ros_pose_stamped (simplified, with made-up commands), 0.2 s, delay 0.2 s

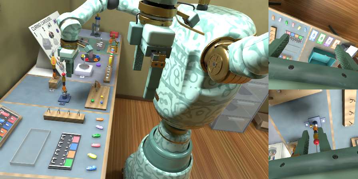R 536 -112 150, 0 0 -100, 18 98 0, 22. L 339 312 382, 0 0 -100, 0 100 0, 110. Base. Camera 456 663 578, -24 -81 -53, -97 18 16
right_pose: {position: {x: 0.5359, y: -0.1118, z: 0.1502}, orientation: {x: 0.089, y: 0.996, z: 0.001, w: 0.002}}
right_gripper: {position: 0.0221}
left_pose: {position: {x: 0.3393, y: 0.3123, z: 0.3815}, orientation: {x: -0.001, y: 1.000, z: 0.000, w: 0.000}}
left_gripper: {position: 0.1100}
base: {forward: 0.0000, left: 0.0000, turn_left: 0.000}

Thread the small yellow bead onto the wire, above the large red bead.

right_pose: {position: {x: 0.4531, y: -0.1157, z: 0.1257}, orientation: {x: 0.137, y: 0.991, z: 0.001, w: 0.003}}
left_pose: {position: {x: 0.3391, y: 0.3120, z: 0.3816}, orientation: {x: -0.001, y: 1.000, z: 0.000, w: 0.001}}
base: {forward: -0.0001, left: 0.0000, turn_left: 0.000}
